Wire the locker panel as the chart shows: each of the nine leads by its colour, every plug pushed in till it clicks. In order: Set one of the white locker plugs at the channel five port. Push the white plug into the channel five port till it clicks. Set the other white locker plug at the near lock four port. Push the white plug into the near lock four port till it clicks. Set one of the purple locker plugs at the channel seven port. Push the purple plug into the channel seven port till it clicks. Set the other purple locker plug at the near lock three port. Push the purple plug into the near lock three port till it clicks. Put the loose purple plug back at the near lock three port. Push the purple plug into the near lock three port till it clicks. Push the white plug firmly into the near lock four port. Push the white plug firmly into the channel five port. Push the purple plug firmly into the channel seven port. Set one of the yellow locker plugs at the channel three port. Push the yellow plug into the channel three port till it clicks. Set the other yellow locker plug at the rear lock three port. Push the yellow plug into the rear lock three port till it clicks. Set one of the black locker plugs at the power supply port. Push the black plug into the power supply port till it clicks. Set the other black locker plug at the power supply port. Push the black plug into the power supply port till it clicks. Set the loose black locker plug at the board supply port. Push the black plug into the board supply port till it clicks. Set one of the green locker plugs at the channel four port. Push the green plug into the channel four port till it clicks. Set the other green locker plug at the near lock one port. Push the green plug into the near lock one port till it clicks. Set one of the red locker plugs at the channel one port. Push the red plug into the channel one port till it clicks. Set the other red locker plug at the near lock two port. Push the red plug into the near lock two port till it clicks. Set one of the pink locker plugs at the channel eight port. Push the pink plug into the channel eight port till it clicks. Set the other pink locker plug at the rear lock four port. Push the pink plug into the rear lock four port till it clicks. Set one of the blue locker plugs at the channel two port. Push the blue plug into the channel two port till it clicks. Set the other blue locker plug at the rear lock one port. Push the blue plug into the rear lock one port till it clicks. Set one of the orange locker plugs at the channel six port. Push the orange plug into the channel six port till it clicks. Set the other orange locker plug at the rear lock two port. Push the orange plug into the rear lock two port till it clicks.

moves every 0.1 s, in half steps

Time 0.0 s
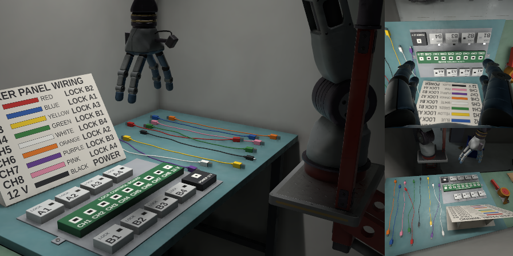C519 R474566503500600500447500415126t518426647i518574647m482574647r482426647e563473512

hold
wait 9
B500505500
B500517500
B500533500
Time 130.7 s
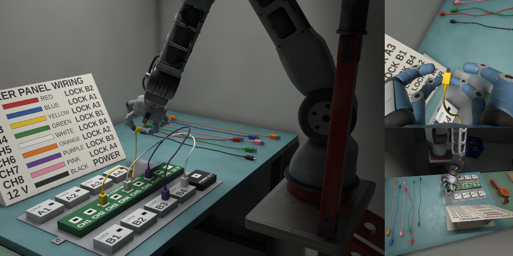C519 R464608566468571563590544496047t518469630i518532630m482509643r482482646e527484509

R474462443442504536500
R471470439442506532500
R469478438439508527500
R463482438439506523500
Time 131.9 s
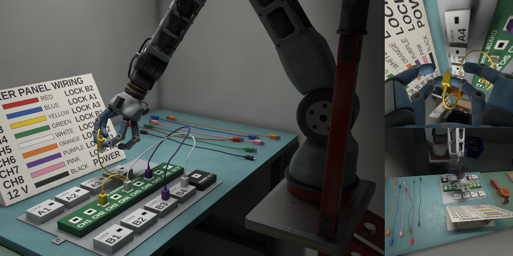C519 R443613528453586479576527440047t518470630i518532630m482509643r482482646e529484514

R490596487482498486500
R497570496491500491500
R500538500495500495500
R500514500
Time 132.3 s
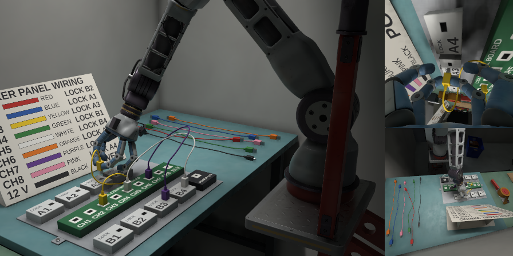C519 R443626527458587473577518439047t518470630i518532630m482509643r482482646e518494520

hold
R500500500
Rm500491498r500507500
Rm500487493r500514495
hold
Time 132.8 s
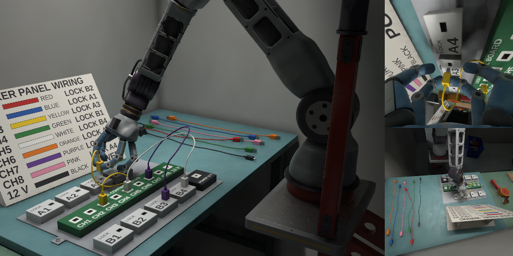C519 R443626527459587473577518439047t518470630i518532630m482508643r482481648e517494520

Rm500488493
Rm500489494
hold
Rr500514495
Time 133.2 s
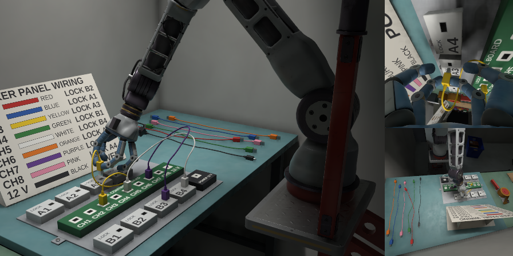C519 R443626527458587473577518439047t518470630i518532630m482508642r482481647e518494520

hold
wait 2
R500506500501504506500
R502512500501506510500
R504516501501504508500
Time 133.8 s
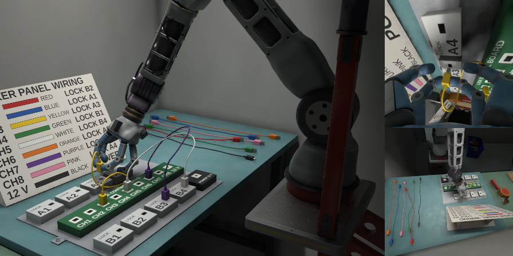C519 R443628527454585474575521437047t518470630i518532630m482508642r482481647e517494520

R502514502
R502516500
R500518498
R498518498
